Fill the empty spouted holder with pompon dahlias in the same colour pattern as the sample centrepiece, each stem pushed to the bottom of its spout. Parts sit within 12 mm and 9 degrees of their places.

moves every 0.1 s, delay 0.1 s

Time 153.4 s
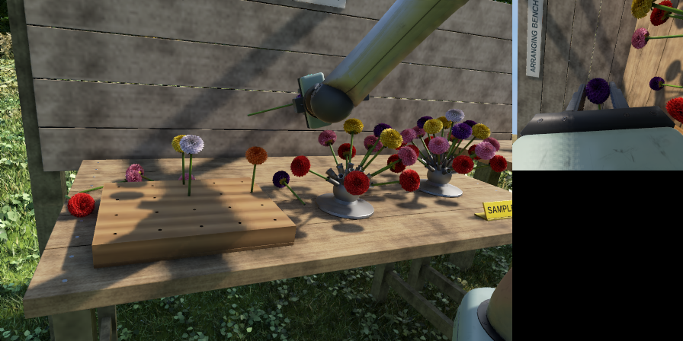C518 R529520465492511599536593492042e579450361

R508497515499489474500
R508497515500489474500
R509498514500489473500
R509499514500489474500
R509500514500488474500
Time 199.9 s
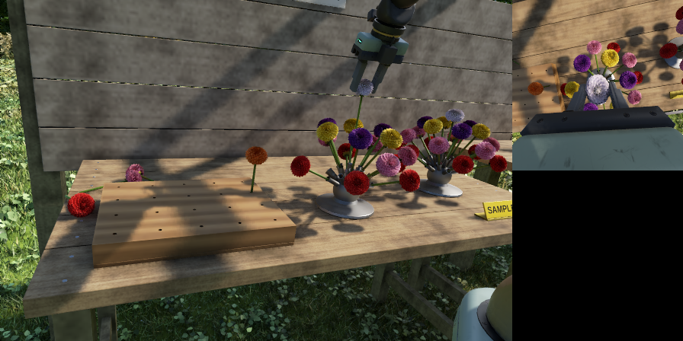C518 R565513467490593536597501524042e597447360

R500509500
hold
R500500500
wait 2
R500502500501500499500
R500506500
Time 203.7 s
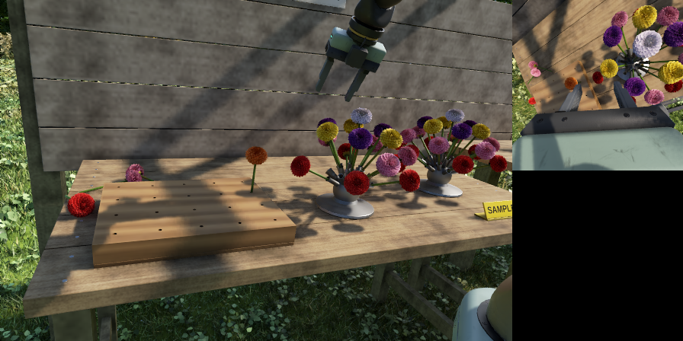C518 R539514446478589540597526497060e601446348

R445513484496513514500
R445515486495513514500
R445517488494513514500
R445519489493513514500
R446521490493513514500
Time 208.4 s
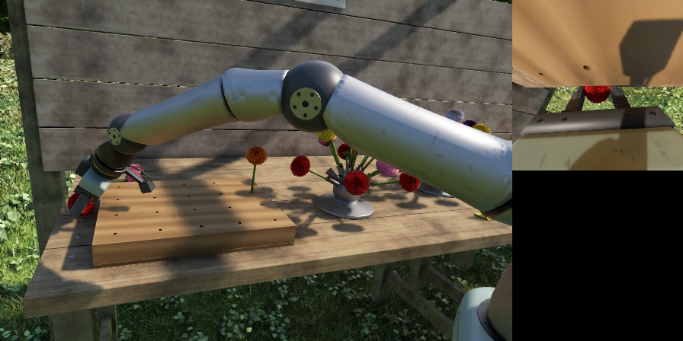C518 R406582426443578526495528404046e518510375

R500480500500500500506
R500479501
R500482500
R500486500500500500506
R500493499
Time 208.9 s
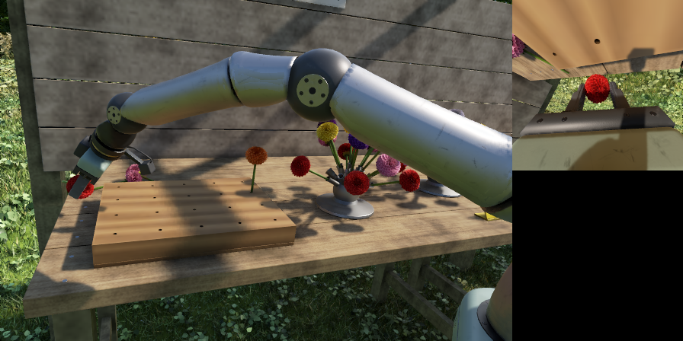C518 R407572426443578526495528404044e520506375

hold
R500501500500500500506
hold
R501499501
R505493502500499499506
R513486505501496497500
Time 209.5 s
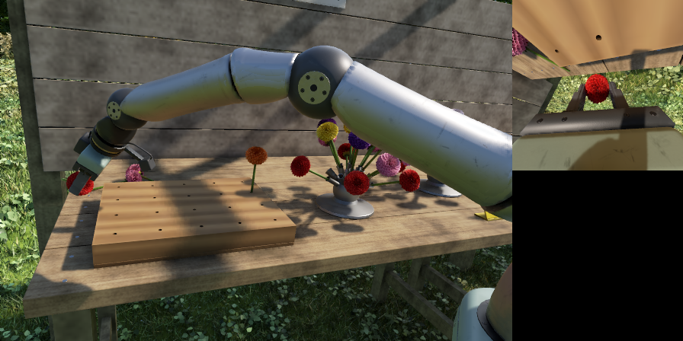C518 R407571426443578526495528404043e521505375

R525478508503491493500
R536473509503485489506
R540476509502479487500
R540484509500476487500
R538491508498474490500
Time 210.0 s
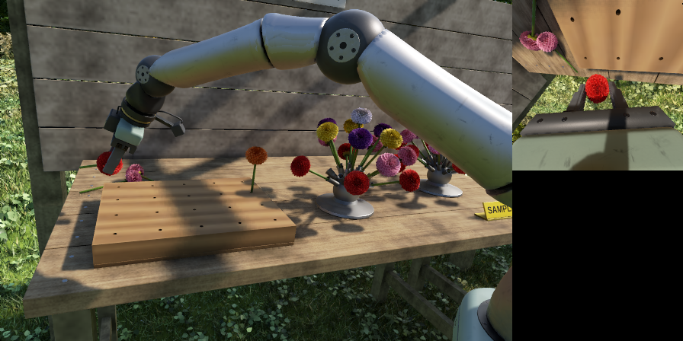C518 R424559431452586516526531409041e530492381

R537496506495473493506
R537500505493472497500
R537503503492472501500
R539505500492473505500
R539506497492475508500
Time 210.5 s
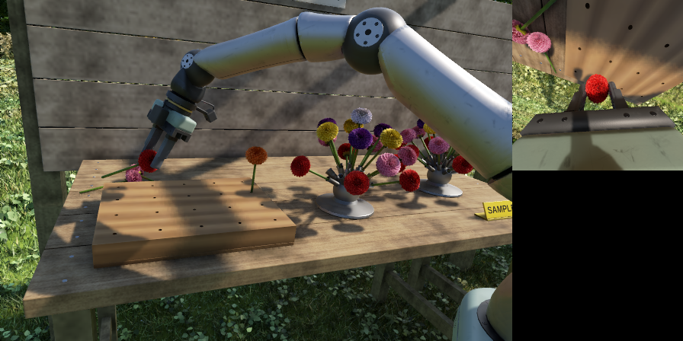C518 R444558434457589484570521432041e544488396

R536507494492478509506e535500529
R530508493493481509500
R520509495495486507500
R510509497497492505500
R504515498
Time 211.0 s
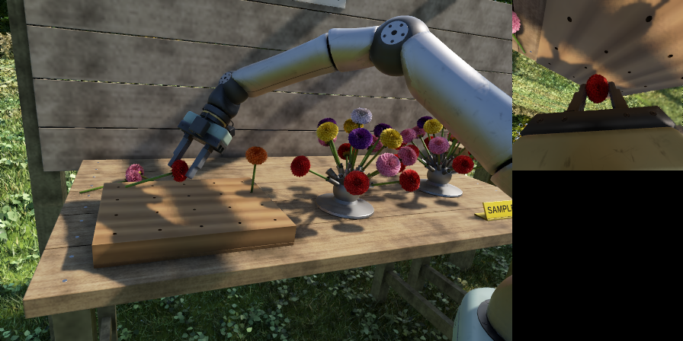C518 R460562432455579459586527457040e559488410

R501519500500499501500
R500518500
R500514500
R500510500500501500506
R500506500
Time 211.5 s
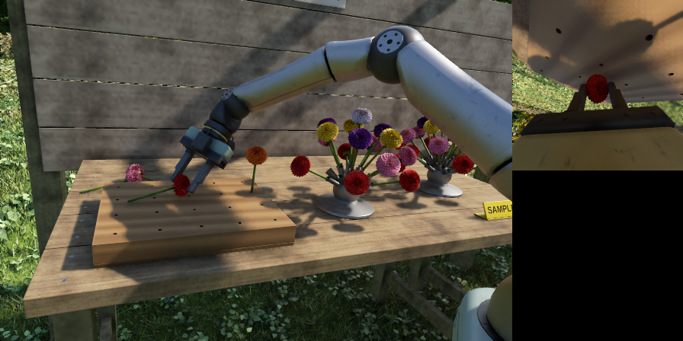C518 R460571431454578457586528458040e560492413

R500502500
hold
hold
R500500500
hold
hold
R500500500500500500520
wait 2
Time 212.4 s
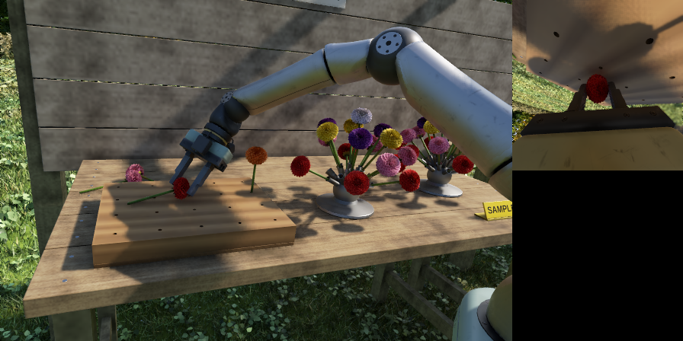C518 R460572431454578458586528458050e560492413

hold
hold
hold
hold
R501498501
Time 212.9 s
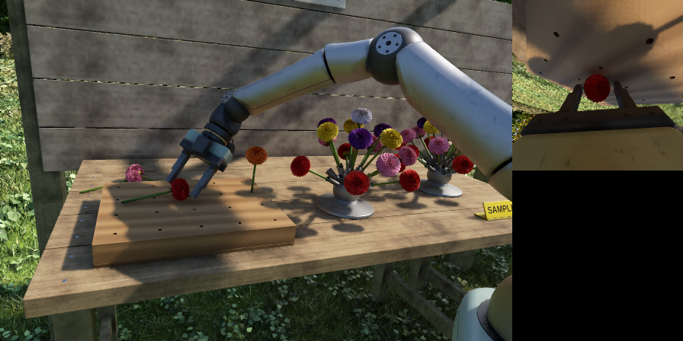C518 R460572431454578458586528458059e560492413

R504494503
R507489506
R510483509
R513478512501501499500
R516474511502507496500
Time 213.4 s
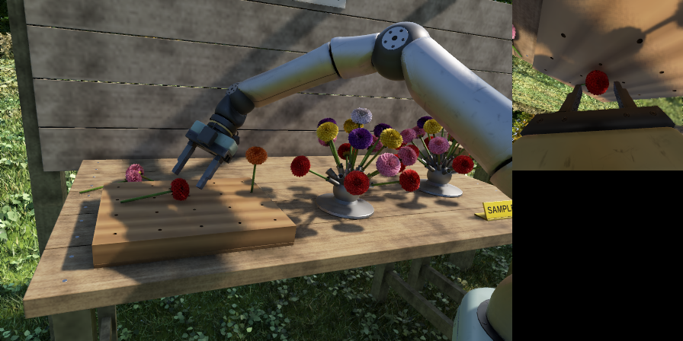C518 R464566435454578458586528458059e562490413

R516472507504515493500
R513476502504521492500
R508482499502525493500
R504489497499527494503
R501494494496527495500
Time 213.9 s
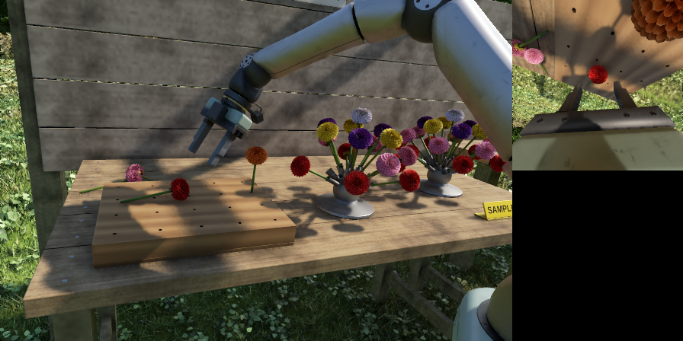C518 R471553437453585479569521430060e567474401

R499501493494525497500
R497507494494522498500
R496510495495516498500
R495510496496510499500
R497508498498505500500
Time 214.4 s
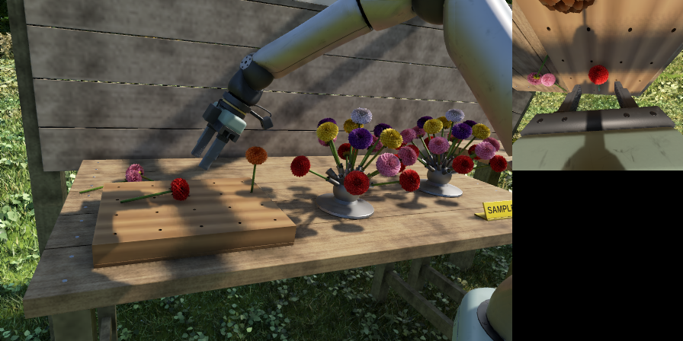C518 R469555434451587490537510408062e566468392

hold
R499501500500500500500
hold
R500500500
R498503499
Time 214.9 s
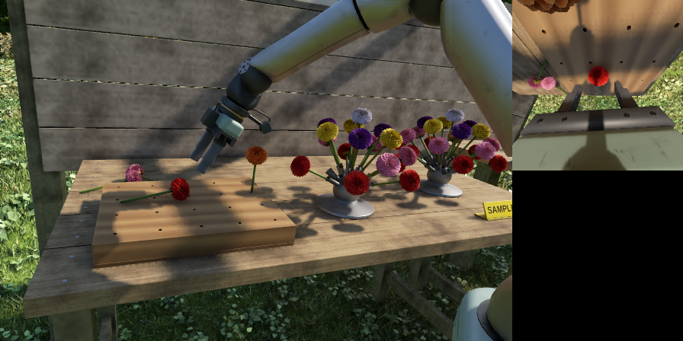C518 R469557434451586490534508406062e565468392

R494509498
R490516498500500499496
R487522497e488512509
R485525496500499500496
R487524497501499500496
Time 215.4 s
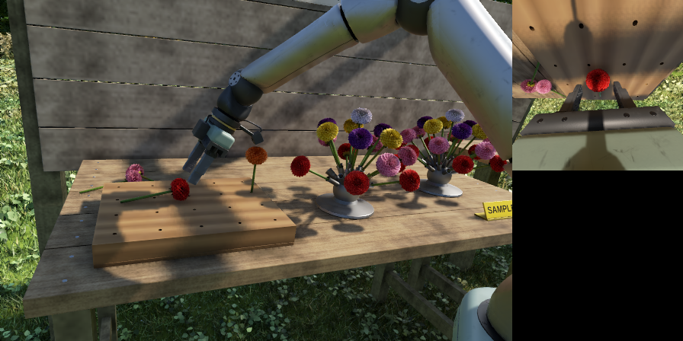C518 R464565432451587490535508407055e561472394

R489519498
R492514498
R495509499
hold
hold
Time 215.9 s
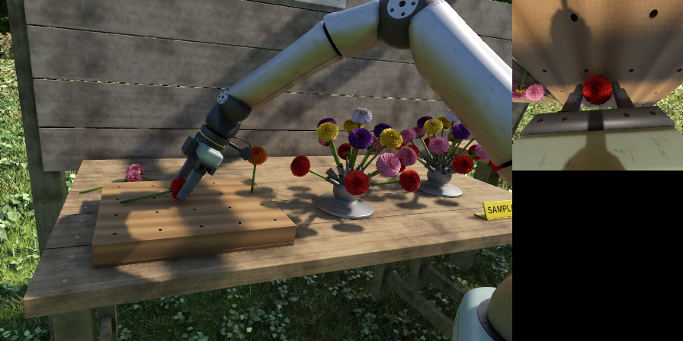C518 R459573431452587490535509407054e555477397

R500499500500500500496
R500500500
hold
R500500500500500500496
hold
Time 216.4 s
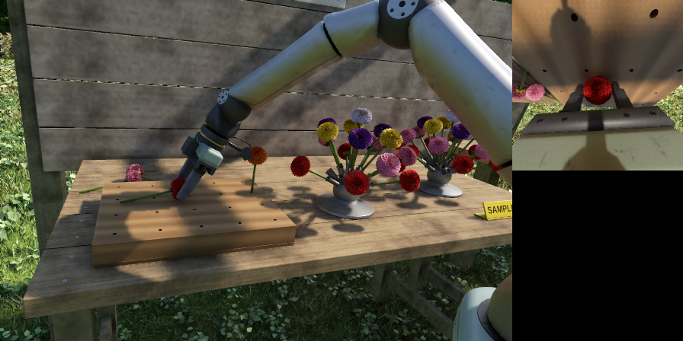C518 R459573431452587490535509407051e555478397

R500500500500500500496
hold
R500500500500500500496
hold
R500500500500500500496
hold
R500500500500500500496
hold
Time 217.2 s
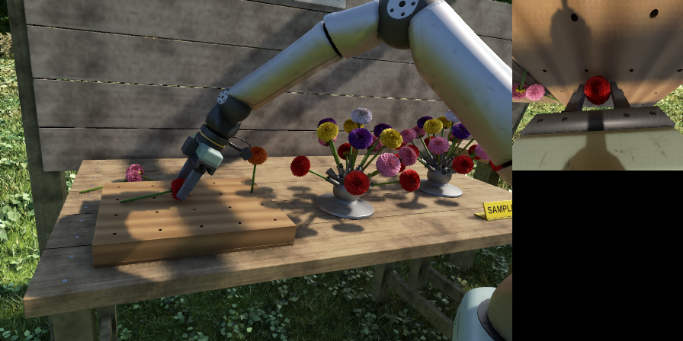C518 R459573431452587490535509407046e555478397

R500499500500500500496
R500496500
R500490500500500500506
R500484500
R500480500500501500506
R500479500
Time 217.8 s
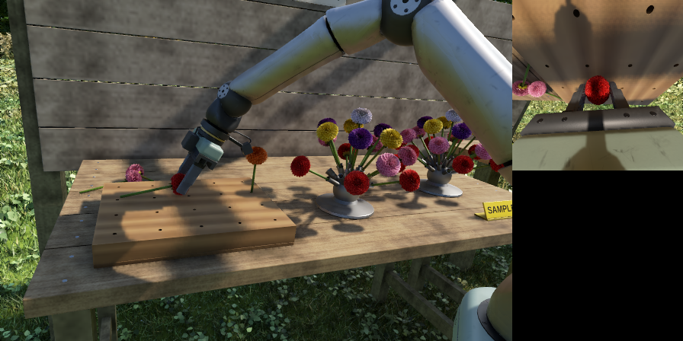C518 R459570431452587490535509407043e556476395

R500482500
R500487500499499500506
R500493500
R500498500500500500500
hold
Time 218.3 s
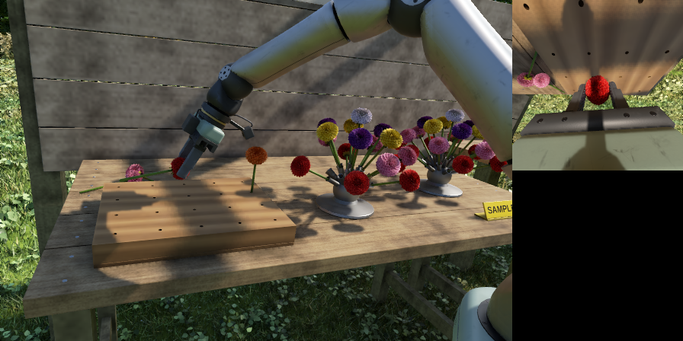C518 R459561431452587489535508407042e557473393

hold
R504494504502499499500
R510486509504497498500
R521477519508493496500
R531471528512490494500
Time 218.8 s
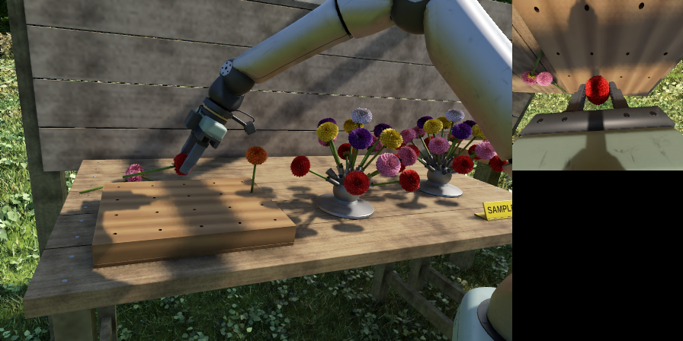C518 R461558433453588492537511408042e559471392

R537470534514487492500
R539473538514485490500
R537477540514483488500e510499506
R536480540513482487500e506504509
R533484541512480485500e499509512
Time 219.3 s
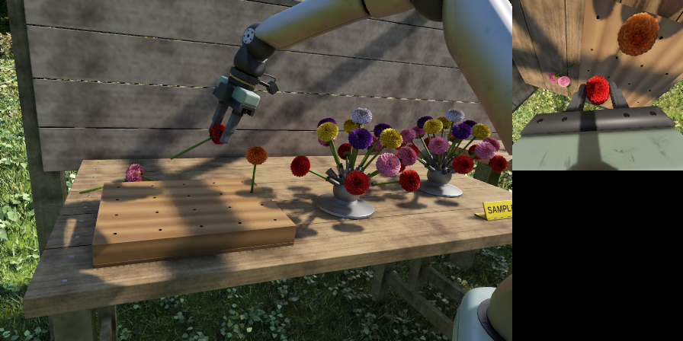C518 R480543452468595505562525426042e565467391

R530488540511479484500
R527492540508478483500
R524495539506478482500
R521499538504478482500
R520502535502478482500
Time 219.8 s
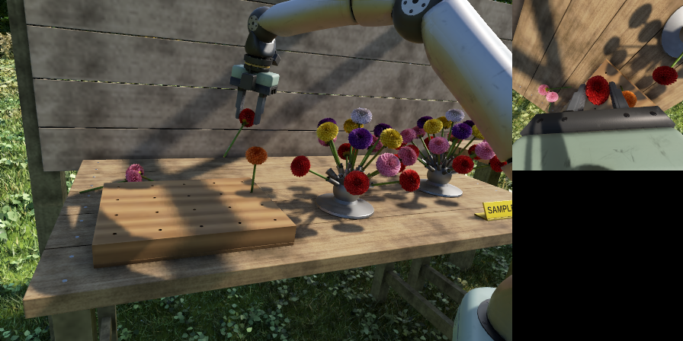C518 R496536475493599514592512462042e562476400

R523507527499478482500
R526511518497478483500
R530514513496477483500
R533517511494477482500
R534517510492477483500
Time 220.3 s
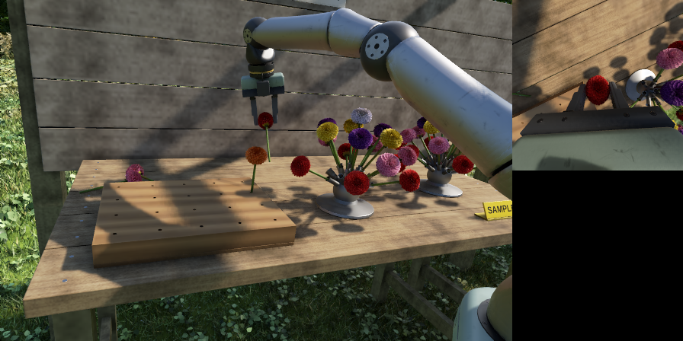C518 R508540488517597516598483500042e555491410

R533518511491478484500
R531518512491481486500
R528518512492484488500
R521514509494489492500
R513511505497494496500
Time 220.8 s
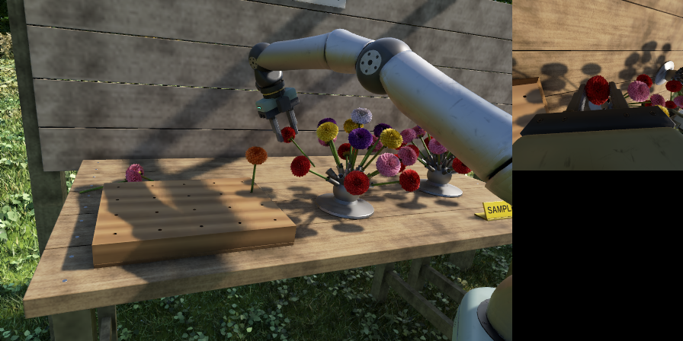C518 R527551495542590513579457545042e556497415

R505506502499497498500
R501501501
hold
hold
R502501498
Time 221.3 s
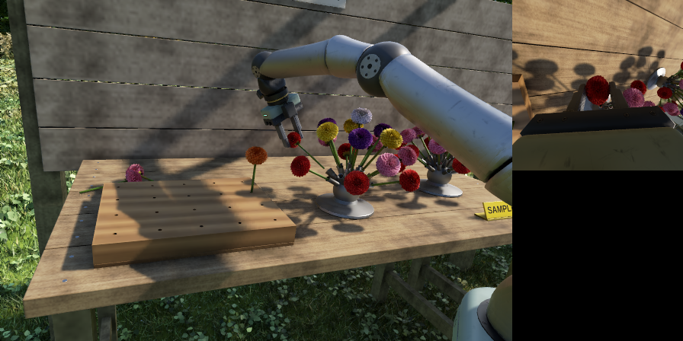C518 R531554497545589513574455551042e557498416

R503502496
R505503495499501500500
R506505494
R508506493
R510505491
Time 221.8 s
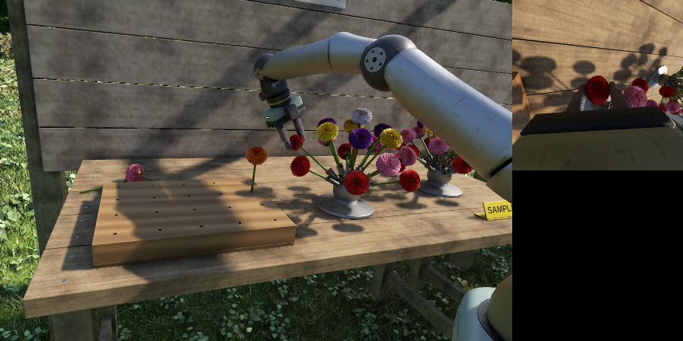C518 R533555495545589512574456551042e559495415

R511507491
R511508490
R508506493
R504503496
hold
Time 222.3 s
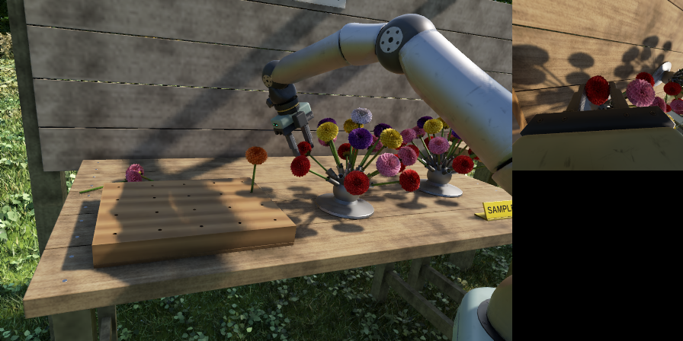C518 R538559490545589512574456550042e563487411

hold
hold
R500500500500500500521
hold
hold
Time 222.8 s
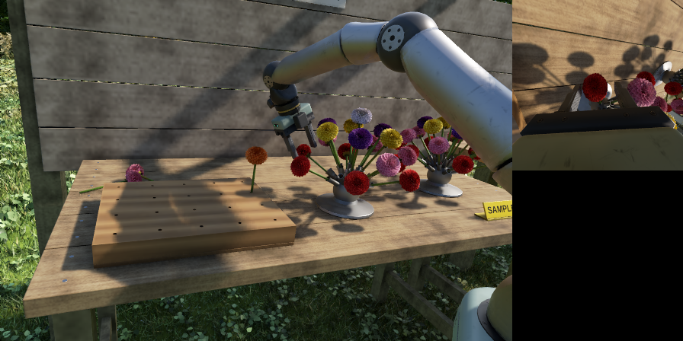C518 R539559490545589512574456550063e563486411

hold
hold
hold
R499499500
R499498500
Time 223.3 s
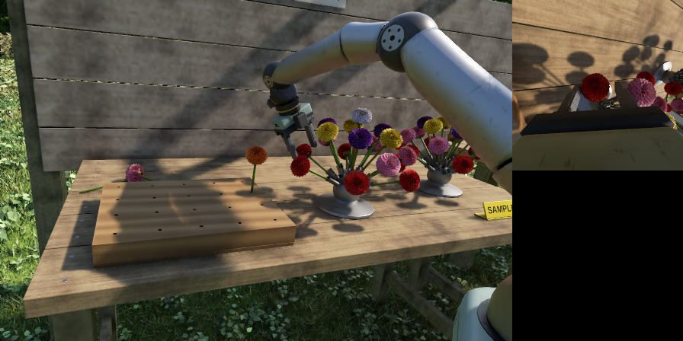C518 R539559490545589512574456550063e563486411

R497494499
R493487498
R490480497501498500500
R488476497502497499500
R486475498505492496500e496491490
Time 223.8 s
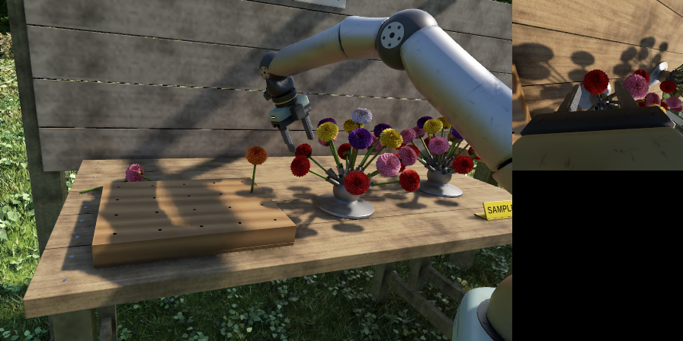C518 R535552489545588514573455551063e562485410

R482477499510484493500e495483481
R479479498512478491496
R477481497512476491500
R476484497512475491496
R475486495512474491500
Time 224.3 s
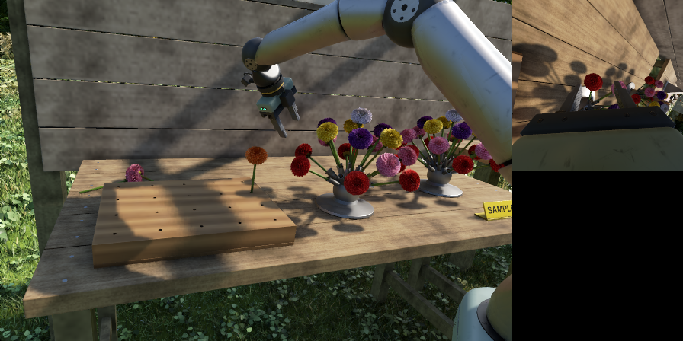C518 R524540488545576546545436562055e559477399

R473489495510473490496
R473491495509473490500
R472493495508473491500
R471495494508473491500
R470497493507473490500
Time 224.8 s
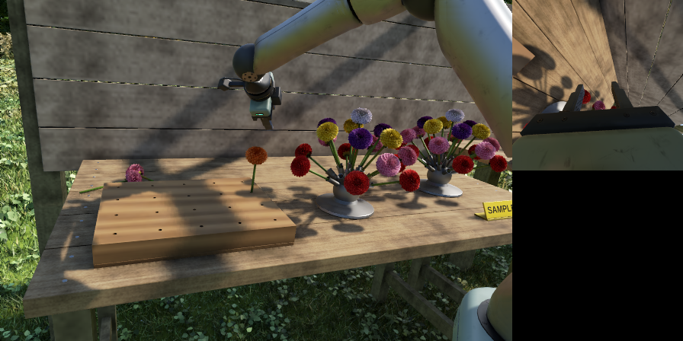C518 R509535484524558578499420560051e559468386

R469499492506472490500
R469501493506472490500e505494493
R469503492506473490500e504496496
R468505491505473490500
R467506490504473489500
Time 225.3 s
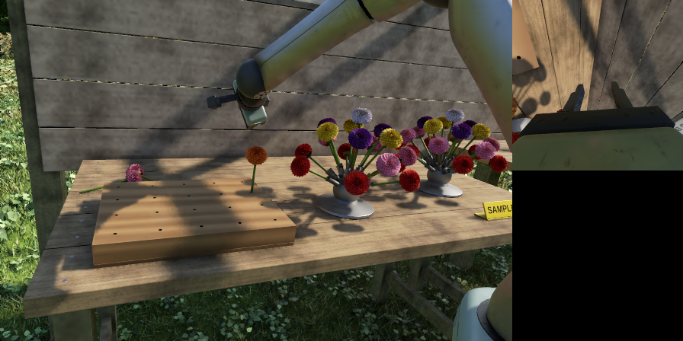C518 R492535480490546588456418538051e561464381

R466509491504473489500
R465511491504473489500
R466512490504473488500
R465514490503473488500
R464517490503473488500
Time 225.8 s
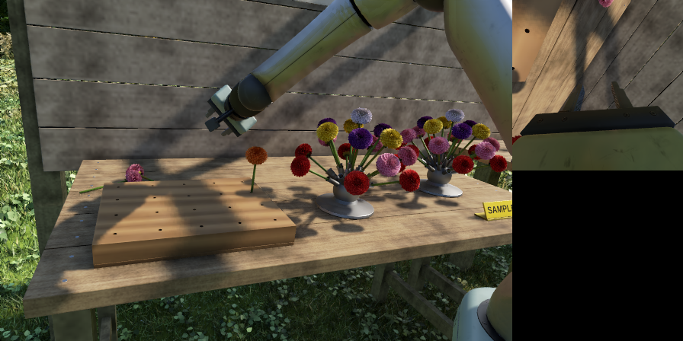C518 R473541474456546577428430501051e560465382

R463519490503473488500
R463521490503474487500
R461523491503474487500
R460526492502475487500
R460529494502476486500
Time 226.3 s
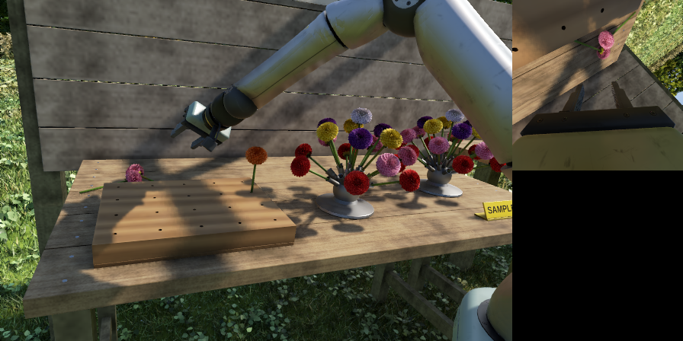C518 R452553468436556552424451458051e554473390

R460530494502478487500
R466529498502481489500
R474523500501486492500
R483516501500492495500e482525502
R491509501500497498500
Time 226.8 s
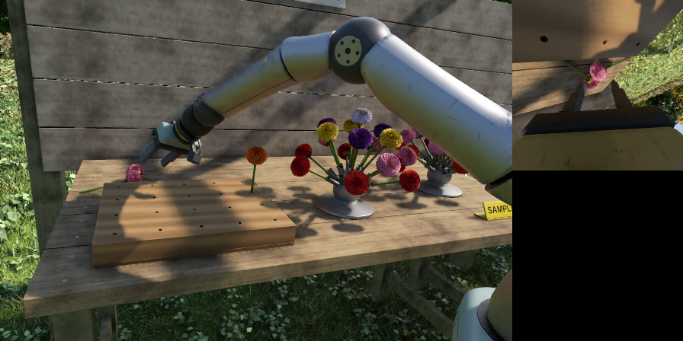C518 R434568466434569531434468432051e538492393

R496503501501499500500
hold
hold
hold
R496505502
R490511505500501500497
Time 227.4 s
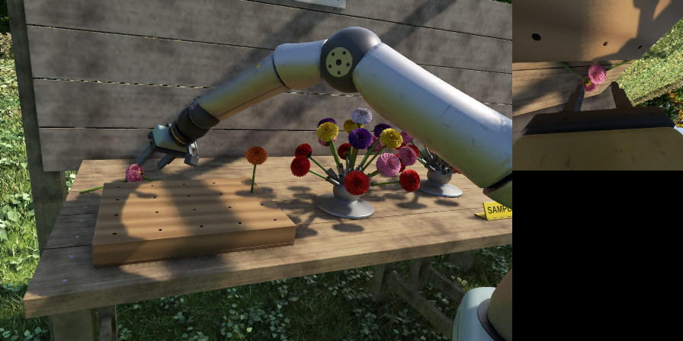C518 R432569466434569530435469430051e535496393

R483518508
R480519509500501500500
R482520509
R484517509
R488513507
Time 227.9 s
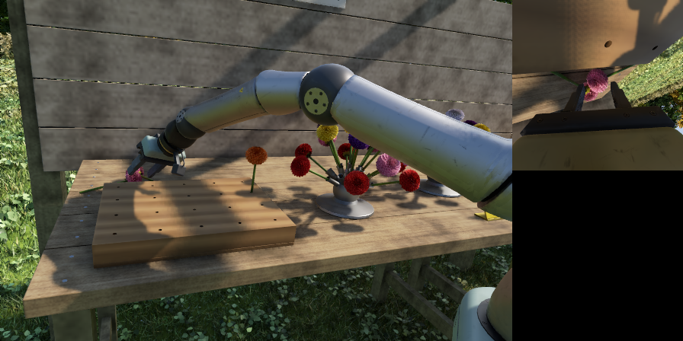C518 R424578470435570531434469432048e528512395

R491509504
R495504501
hold
hold
R500500500500500500496
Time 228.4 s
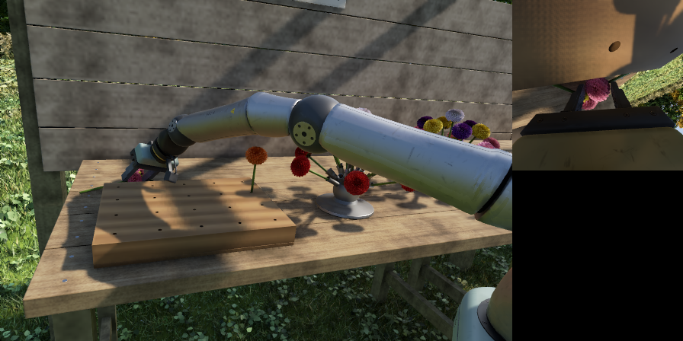C518 R420583472435569531434469431048e526523397

hold
R500500501500500500496
hold
R500500500
R500499500500500500506
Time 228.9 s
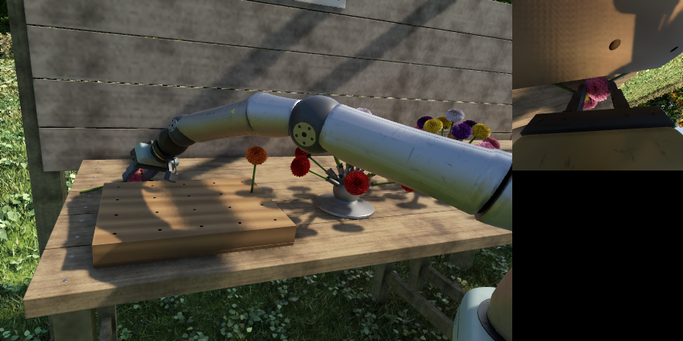C518 R420583472435569531434469431044e526523397

R500496500
R500490500500500500506
R500484499
R500480499
R500479500500500500506
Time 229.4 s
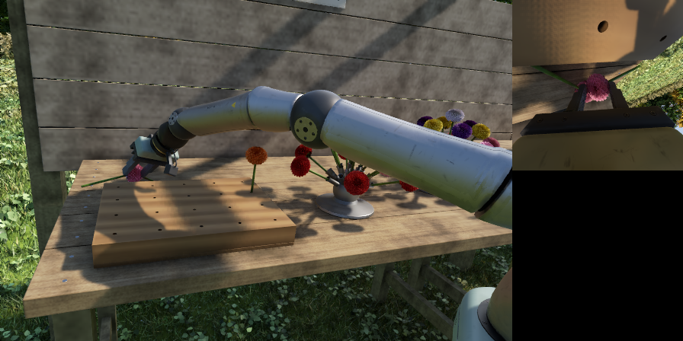C518 R420577472435569531434469432042e526521396

R500482501
R500487501
R500493500500500500506
hold
hold
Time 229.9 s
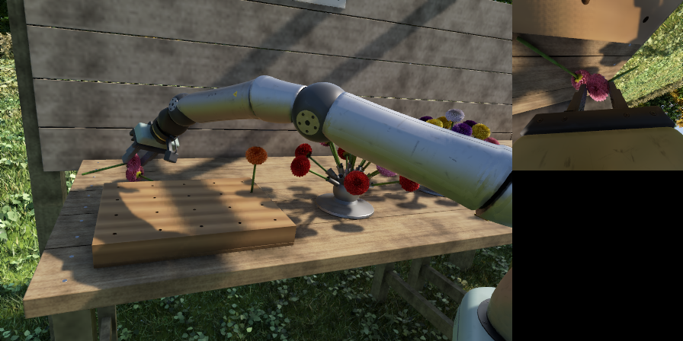C518 R420570472435569531434469431040e526518396

R500500500500500500506
R500499499
R500495495500501501500
R501488490500502503506
R503476484499504508500
R506468479499508512500
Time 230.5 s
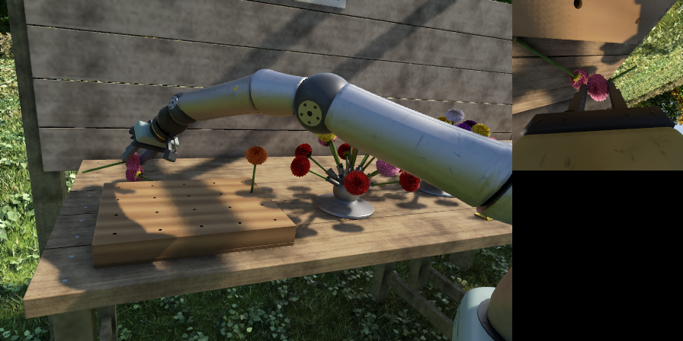C518 R420568470434568532434467432039e527512393

R511466476499513515500
R514469477500517516506
R518475479500520515500
R519482479500523513500
R519488481500525510500
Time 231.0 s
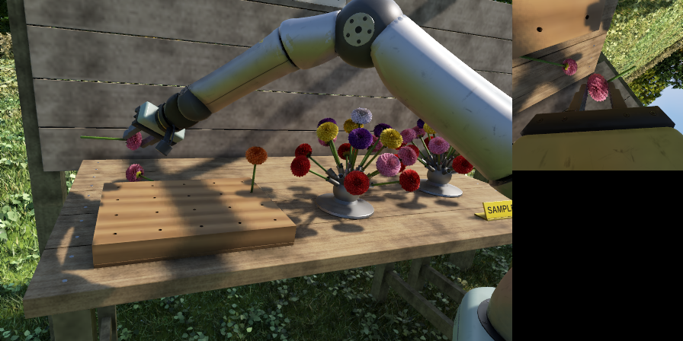C518 R426551458428549550430447451038e538484385

R520492482500527508506e493488466
R522495483499528506500
R523500482498528503500
R523504480496528500500
R524507479494529498500
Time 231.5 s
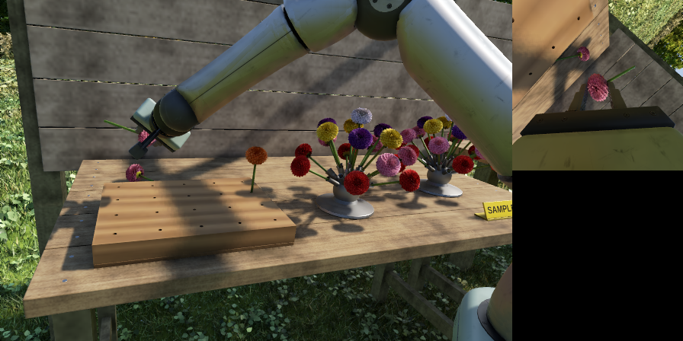C518 R438546447455541579424436489037e537477369

R526510478493528495506
R526513476491527493500
R526517476488526492500
R525520475487524491500
R523520478487520490500
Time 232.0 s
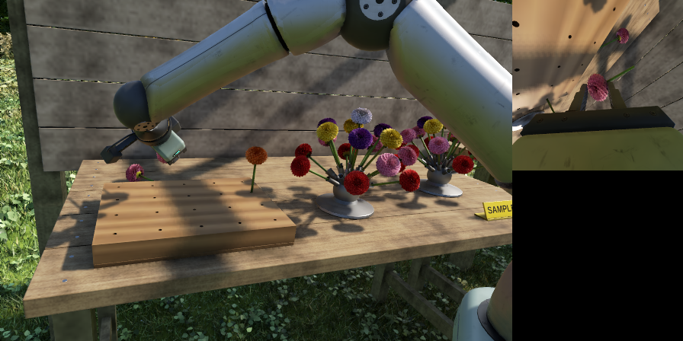C518 R452551436498554584424444534037e531482365

R519520482487516491500
R513517490490511494500
R506514495494506496500
R502515499497502498506
R500519500
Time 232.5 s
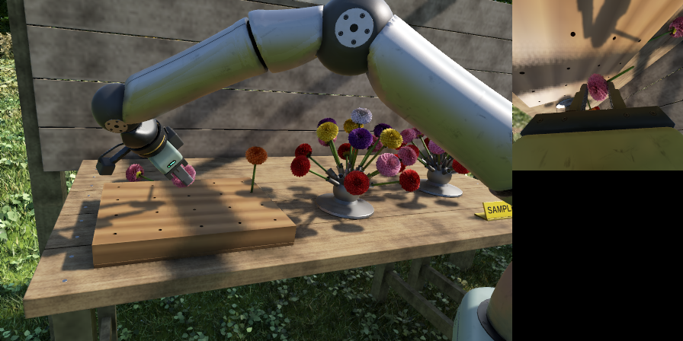C518 R463562426532568566432468566036e526490368

R500518500
R500515500
R500510501
R499505501
R499502500
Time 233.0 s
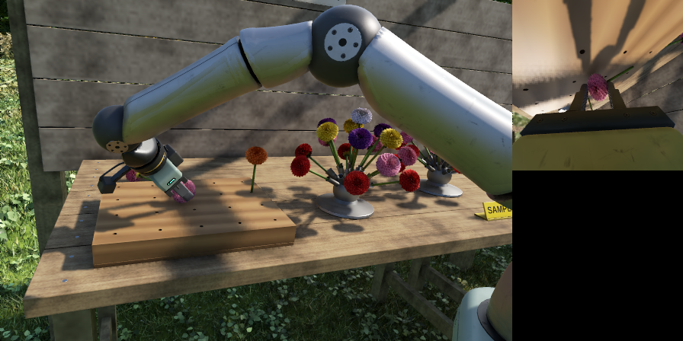C518 R463570426532569565432469566036e524493369

R500501500
hold
R500500500500500500506
R500500500500500500521
hold
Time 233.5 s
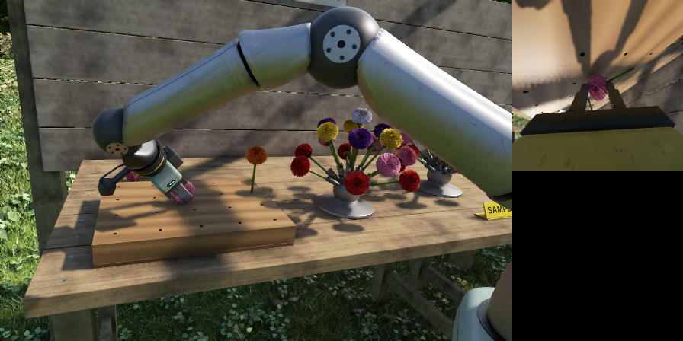C518 R463571426532569565432469566036e524494369

hold
hold
hold
hold
hold
